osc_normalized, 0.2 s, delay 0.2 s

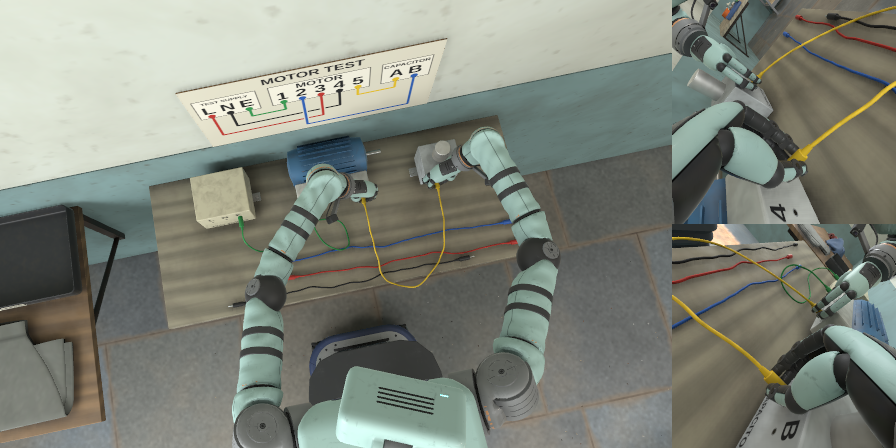R 548 -272 65, -3 -1 -100, -5 100 0, 7, tips 13 31 103, 17 51 105, 4 51 105. L 548 -74 66, 1 0 -100, -2 100 0, 7, tips 15 -27 105, 18 -47 106, 4 -47 106. Base. Camera 196 33 1485, 21 -1 -98, -20 -98 -3

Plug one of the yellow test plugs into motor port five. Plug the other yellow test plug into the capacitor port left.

[-0.023, 0.000, -0.001, -0.002, -0.010, -0.016, 0.74, 0.000, 0.000, 0.000, 0.000, 0.000, 0.000, 0.000, 0.000, 0.000, -0.024, 0.000, -0.001, 0.000, 0.000, 0.000, 0.68, 0.003, 0.013, 0.003, -0.005, -0.012, 0.001, 0.000, -0.020, 0.001, 0.000, 0.000, 0.000]
